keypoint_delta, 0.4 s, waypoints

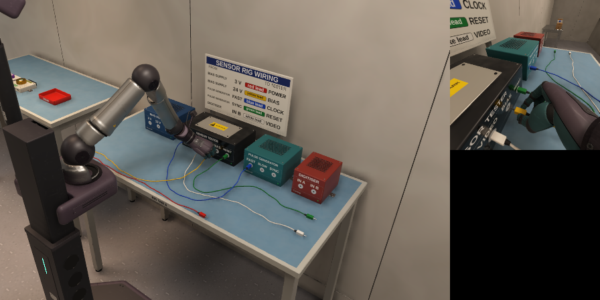R -31 1019 1604, 31 83 46, 83 0 -56, 3, tips 16 34 124, 16 57 126, 7 45 64, -10 42 56, -22 42 51. Base. Camera 1077, 2 53 85, 100 -3 0

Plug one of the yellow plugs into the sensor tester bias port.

R506499508504501495496501500t501507498i501492497m500500500r500500500l500500500 B500500500
